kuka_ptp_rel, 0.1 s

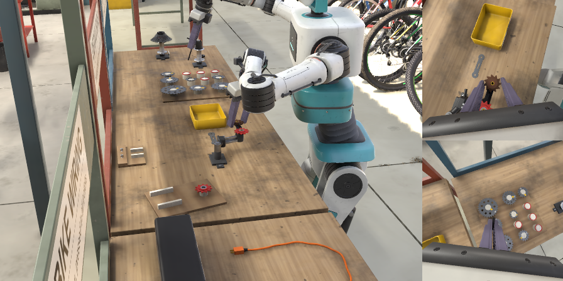R joints 101 68 -83 94 -100 93 -136, 526 -443 215, 32 -13 -94, -35 -94 2, 4. L joints 83 45 -87 139 -108 78 43, 334 75 80, 21 -27 -94, -79 -61 0, 47. Torso joints 376. Base. Camera 346 1775 799, 4 -91 -42, -100 -4 -2

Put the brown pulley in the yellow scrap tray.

R: GRIP(0.4)
L: PTP_REL {A1 0.60, A2 -0.04, A3 0.61, A4 0.07, A5 1.05, A6 0.38, A7 0.01}
L: GRIP(37.4)
